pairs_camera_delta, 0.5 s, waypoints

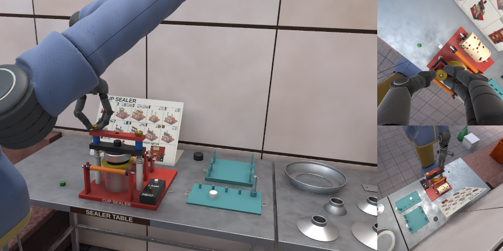R -347 -6 1214, -4 95 32, 90 -11 42, 15, tips 0 -20 176, 15 17 177, -15 18 178. Base. Camera 659, 4 -95 -32

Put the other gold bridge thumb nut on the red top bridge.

position x=+0 y=-1 z=+3 rotation rx=-1.8 ry=+47.8 rz=+16.4 grip=-14 thumb thumb_x=+0 thumb_y=+14 thumb_z=-5 index index_x=+0 index_y=-9 index_z=-3 middle middle_x=+0 middle_y=-12 middle_z=-4 | base forward=+0 left=+0 turn_left=+0.0
